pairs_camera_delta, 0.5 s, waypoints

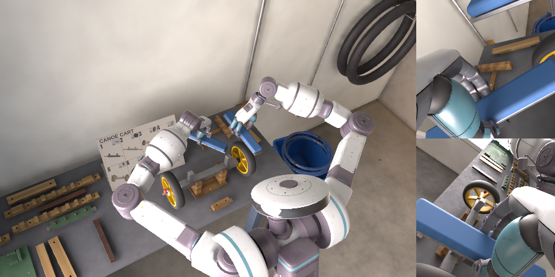R 168 -40 1855, -8 63 78, -86 36 -37, 41, tips 21 28 153, 33 89 154, 9 89 154. L -31 -7 1946, -9 62 78, -43 68 -59, 41, tips 22 -27 153, 34 -88 155, 9 -89 154. Base. Camera 1758, 8 -63 -77

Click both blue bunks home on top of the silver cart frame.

R: position x=-63 y=+71 z=+31 rotation rx=+0.0 ry=-0.3 rz=+0.2 grip=-14 thumb thumb_x=+5 thumb_y=+42 thumb_z=-15 index index_x=-2 index_y=-22 index_z=-6 middle middle_x=-1 middle_y=-21 middle_z=-8 | L: position x=-41 y=+75 z=-102 rotation rx=-2.6 ry=+17.1 rz=+20.3 grip=-15 thumb thumb_x=+3 thumb_y=-36 thumb_z=-11 index index_x=-2 index_y=+20 index_z=-5 middle middle_x=-1 middle_y=+19 middle_z=-7 | base forward=+0 left=+0 turn_left=+0.0
